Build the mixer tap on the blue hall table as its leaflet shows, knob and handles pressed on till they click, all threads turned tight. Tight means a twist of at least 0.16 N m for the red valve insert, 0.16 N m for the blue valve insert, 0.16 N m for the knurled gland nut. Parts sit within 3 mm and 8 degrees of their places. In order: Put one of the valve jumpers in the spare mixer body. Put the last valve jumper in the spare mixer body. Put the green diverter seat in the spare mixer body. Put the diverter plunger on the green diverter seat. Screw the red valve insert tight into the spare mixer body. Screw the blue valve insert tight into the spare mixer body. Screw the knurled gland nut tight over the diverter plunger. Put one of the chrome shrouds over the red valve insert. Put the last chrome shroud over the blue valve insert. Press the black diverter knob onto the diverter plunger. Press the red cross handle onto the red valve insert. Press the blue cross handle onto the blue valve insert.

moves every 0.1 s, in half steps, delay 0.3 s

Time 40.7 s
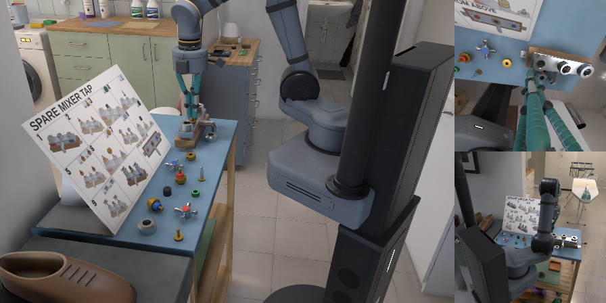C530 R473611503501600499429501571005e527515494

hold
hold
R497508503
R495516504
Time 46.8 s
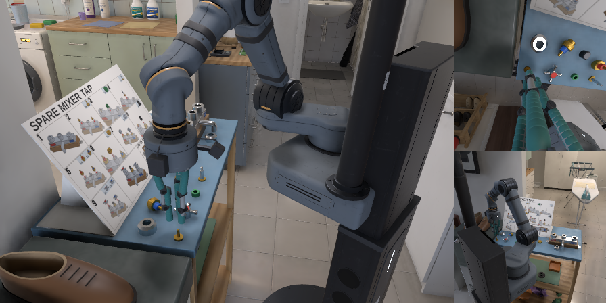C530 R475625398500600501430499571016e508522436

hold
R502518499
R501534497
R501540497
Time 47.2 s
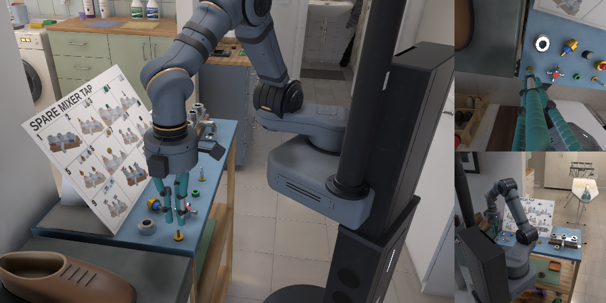C530 R475625397500600500430500571016e508522436

R500534500
R501520502
hold
R500500500
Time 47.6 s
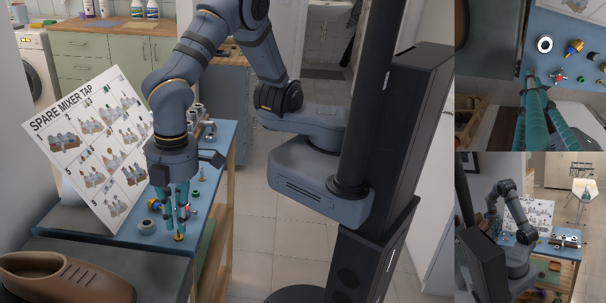C530 R475631397500600500430500571016e506524434

hold
R500500500500500500484
hold
hold
hold
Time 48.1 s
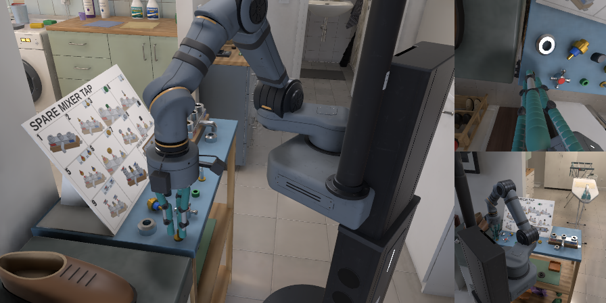C530 R475634397500600500430500571016e506525434

hold
hold
hold
hold
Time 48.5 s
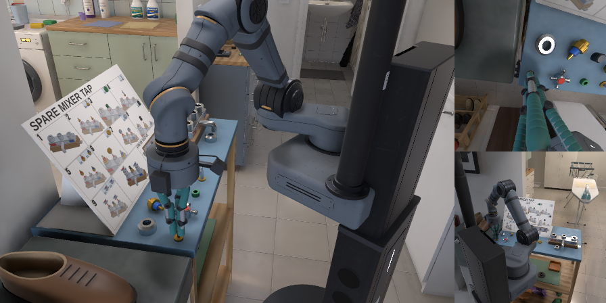C530 R475634397500600500430500571005e506525434

R500496500
R501480502
R500462511
R501454542
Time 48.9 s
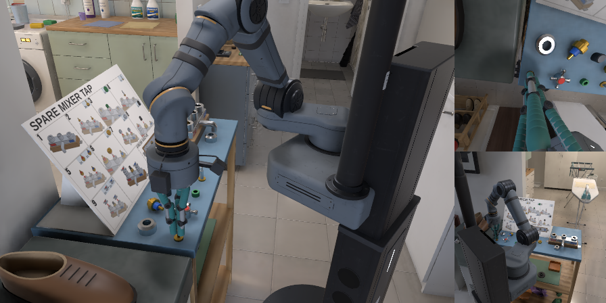C530 R475634397500600500430500571005e506525434

R499456579
R501466602
R502476610
R500482611
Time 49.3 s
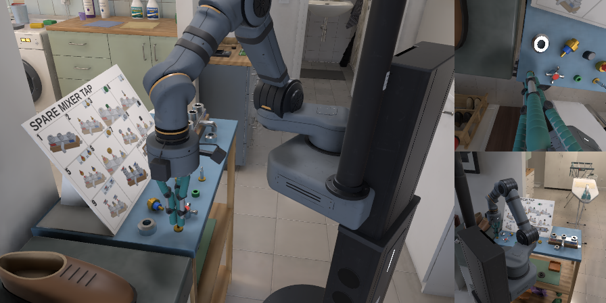C530 R475627400500600500430500571005e508522438

R500484611
R501484613
R501484613
R501484613
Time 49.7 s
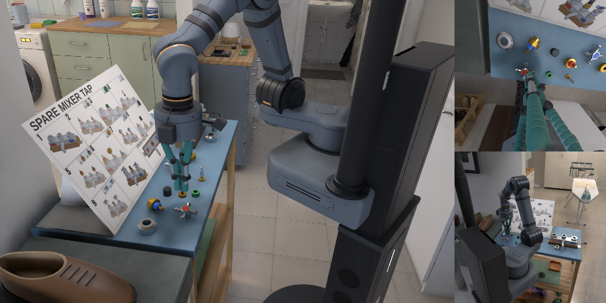C530 R475621423500600499430500571005e515516456

R501484613
R499484613
R501484613
R500484611
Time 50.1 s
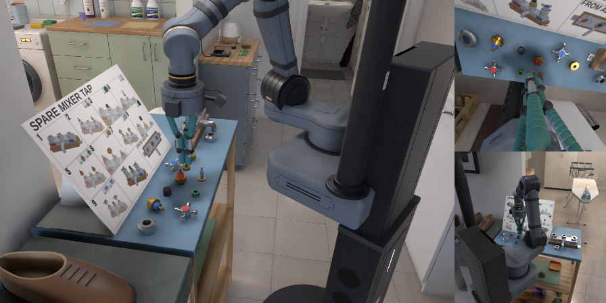C530 R475617447500600499430500571005e521514470

R500484611
R499484613
R501484613
R501484613
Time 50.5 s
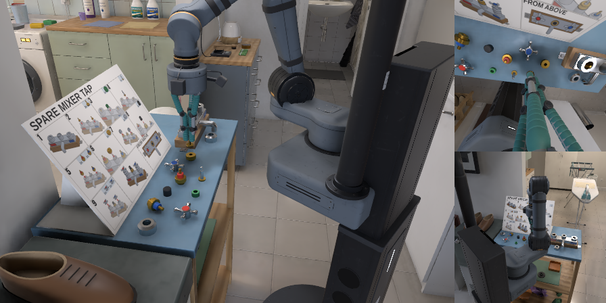C530 R475614471500600499430501571005e527513481

R500486611
R501492613
R499496613
R499500613
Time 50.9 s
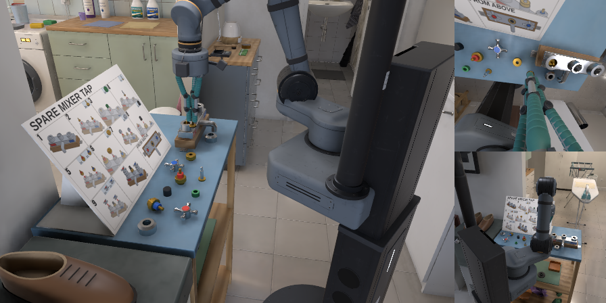C530 R475610499500600499430501571005e529514493

R501502613
R500504611
R500504604
R499506579
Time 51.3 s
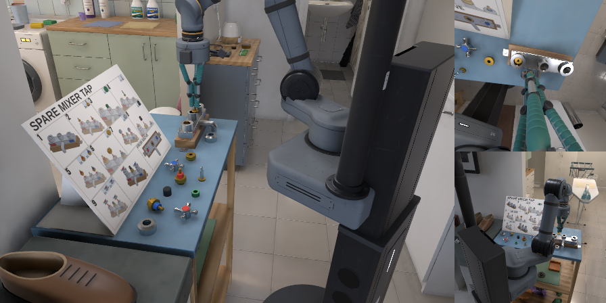C530 R475609520500600499430501571005e527517500

R500504553
R500502528
R500500513
R499500504
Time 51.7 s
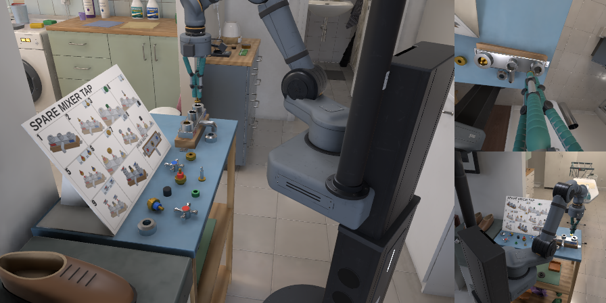C530 R475610541500600499430501571005e523522511

hold
hold
hold
hold
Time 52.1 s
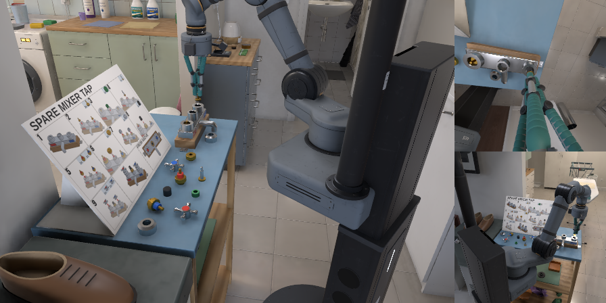C530 R475610545500600500430500571005e523523513

hold
R499500498
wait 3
R498514501
R497528499
R497532499
R500528500
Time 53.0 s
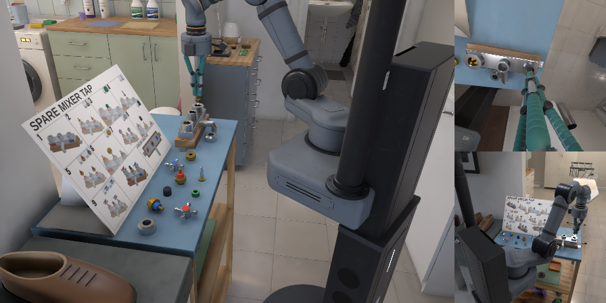C530 R475610545500600500430500571005e523523513

R500524500
R499528498
R500516500
hold
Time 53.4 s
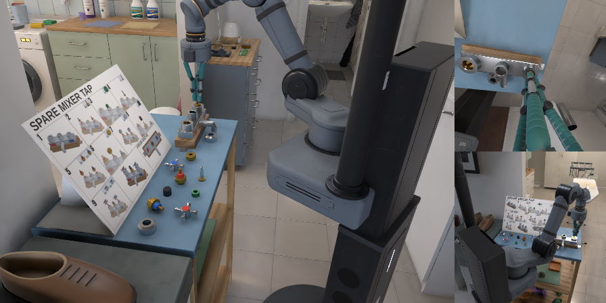C530 R475616545500600500430500571005e522524514

hold
hold
R499500498500500500510
R499500498500500500508
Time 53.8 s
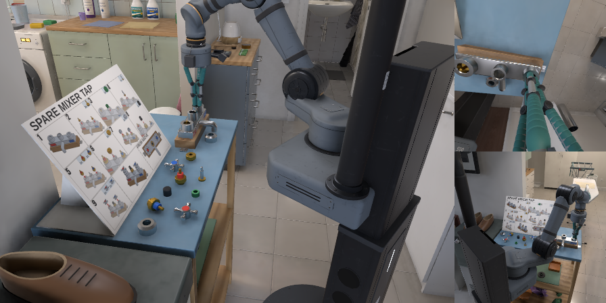C530 R475620545500600500430500571005e521525515

hold
hold
R500496500500500500516
R501482496
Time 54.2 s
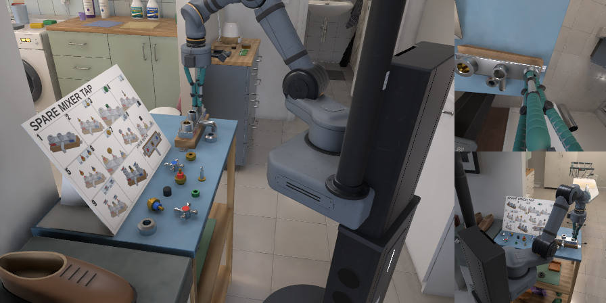C530 R475620545500600500430500571013e521524515

R501468485
R504472452
R506484417
R505492396
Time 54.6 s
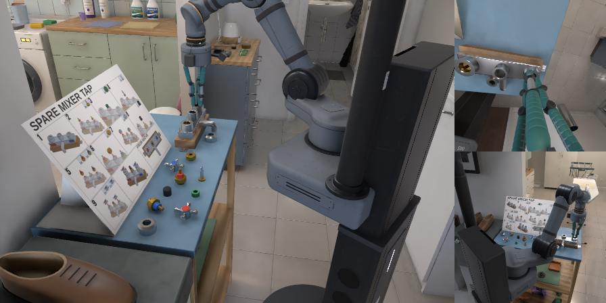C530 R475617544500600500430500571021e522523513

R503496392
R505500392e518484455
R505502392
R508504393
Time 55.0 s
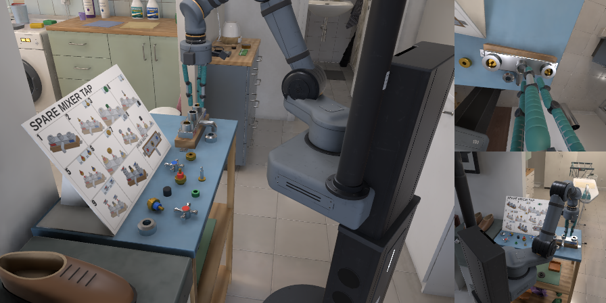C530 R475614529499600501430499571030e526519505

R505506392
R503510392
R504514394
R506516394
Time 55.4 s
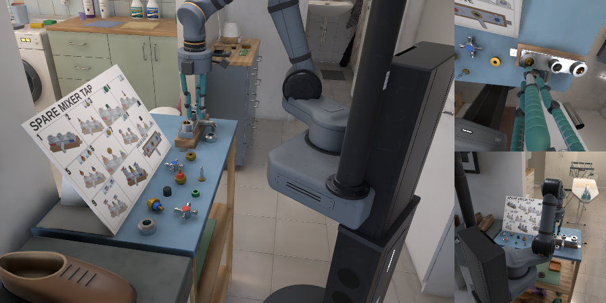C530 R477614506500600501430499571030e529515495

R506518394
R506518394
R506518394
R506516394
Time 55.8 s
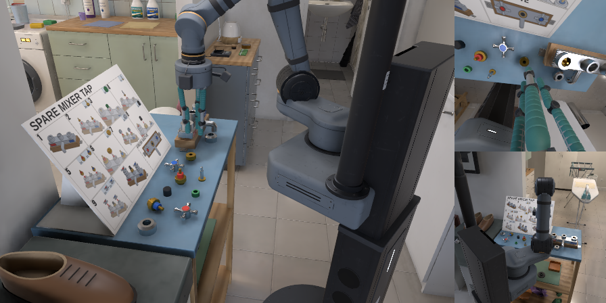C530 R478617480500600501430499571030e528513484

R506518394
R505518396
R503520403
R503516427
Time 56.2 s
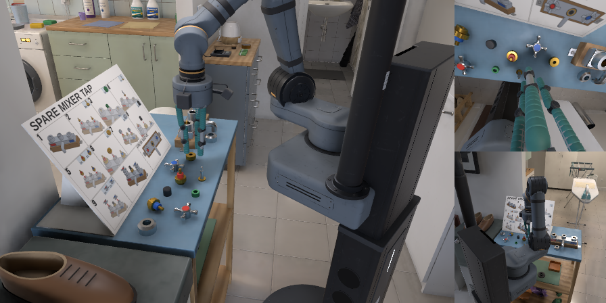C530 R479621457500600501430499571030e524514474

R502510452
R502504476
R502502489
hold
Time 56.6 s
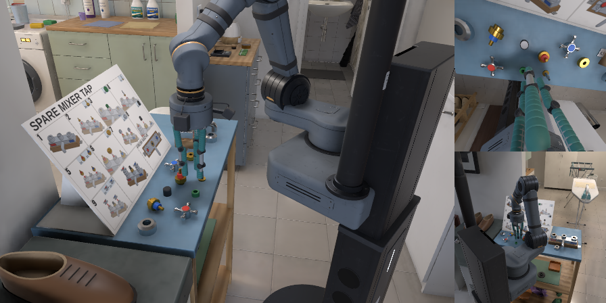C530 R480625440500600501430499571030e519515465

R499502498
hold
hold
hold
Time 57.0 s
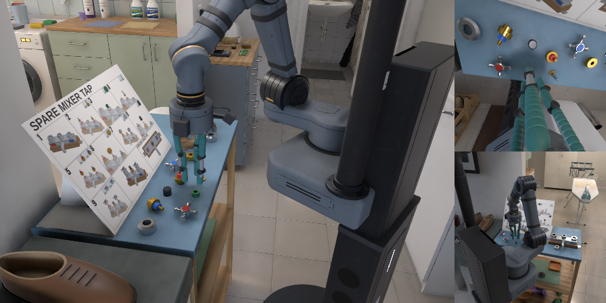C530 R480625437500600500430500571030e519515463

hold
hold
R503514501
R505530502
R504538501
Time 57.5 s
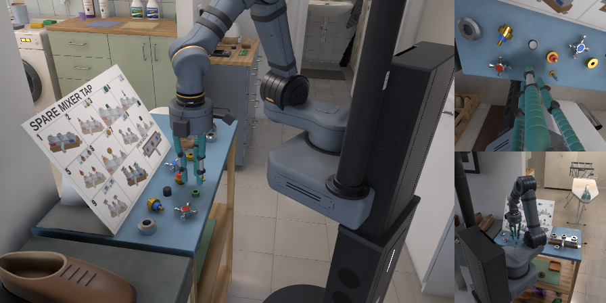C530 R480626437500600500430500571030e518515463

R502538499
R500534500
R501528502
R501516502
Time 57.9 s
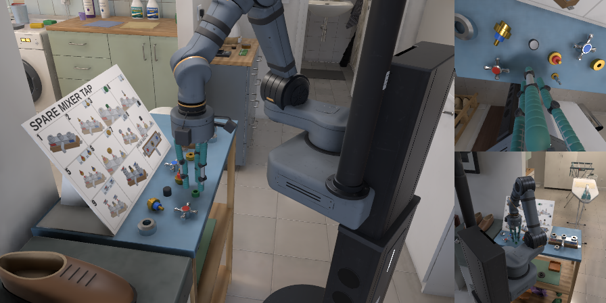C530 R481632437500600500430500571030e516517462

R500506500
hold
hold
R500500500500500500484
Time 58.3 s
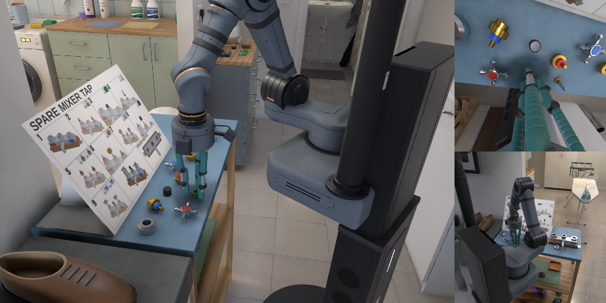C530 R481637437500600500430500571030e513519460

hold
hold
hold
hold
hold
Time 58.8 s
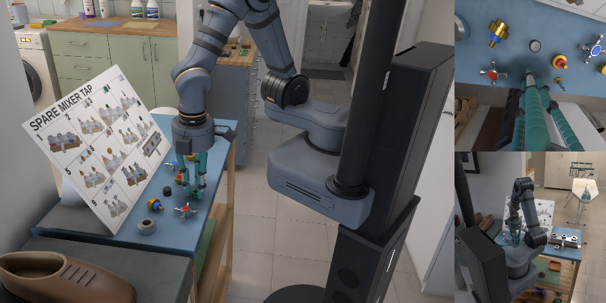C530 R481637437500600500430500571022e513519460

R500496500500500500492
R501480502
R498462507
R498444529
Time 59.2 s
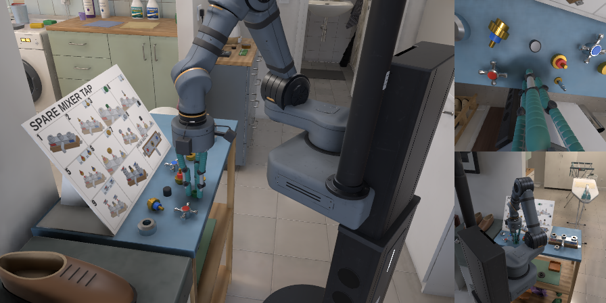C530 R481637437500600500430500571020e513519460

R494436553
R491446580
R490462595
R491474603
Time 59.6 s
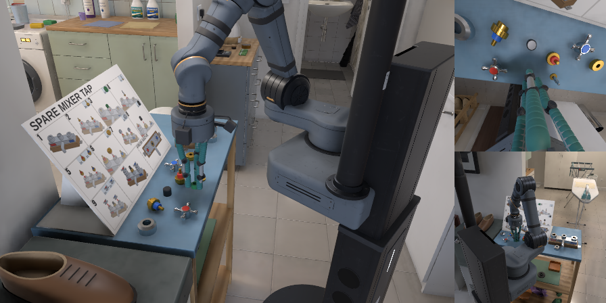C530 R481628441500600500430500571019e520515467

R489480604
R489482604
R490482606
R490482606
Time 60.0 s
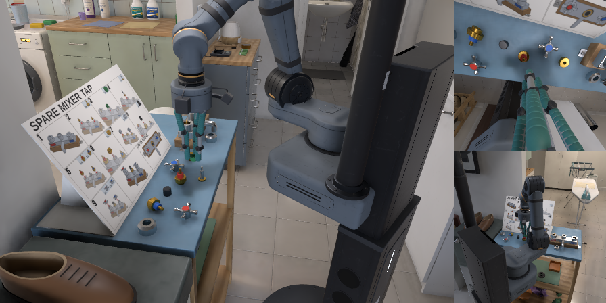C530 R479620458500600499430500571019e525513476

R489482604
R489482604
R489484604
R489488604
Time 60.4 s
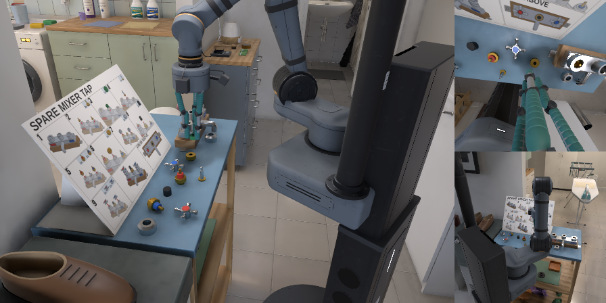C530 R476616484500600499430501571019e528514487

R489494604
R488498602
R489500598
R493500575
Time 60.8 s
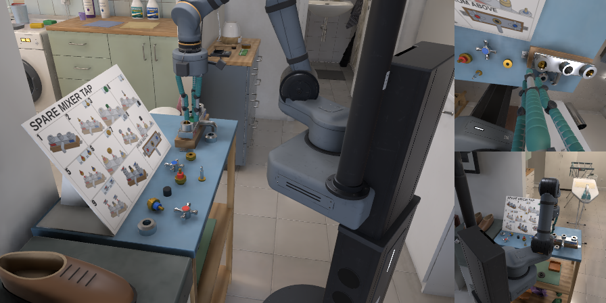C530 R474612506500600499430501571019e526516496

R496500546
R496498525
R498498511
R499500504
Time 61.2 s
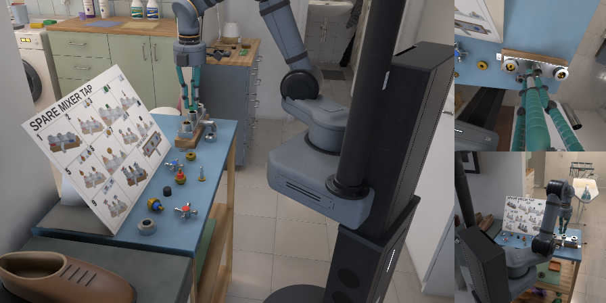C530 R472612523500600499430501571019e523519503

hold
hold
hold
R500512500
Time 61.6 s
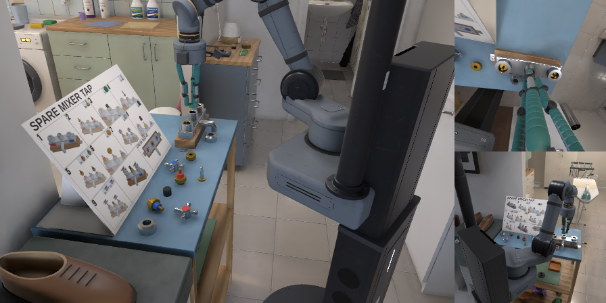C530 R471612527500600500430500571019e523519504

R501526502
R501528502
R501522502
R500512500
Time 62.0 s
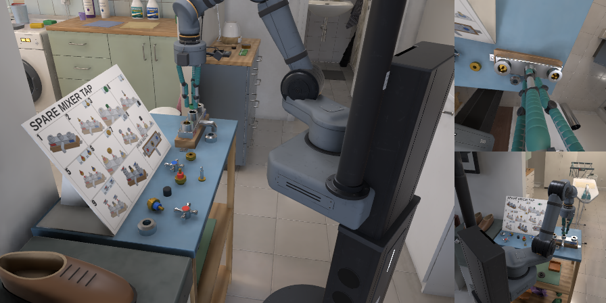C530 R472614527500600500430500571019e523519504

hold
hold
R500500500500500500510
R500500500500500500507
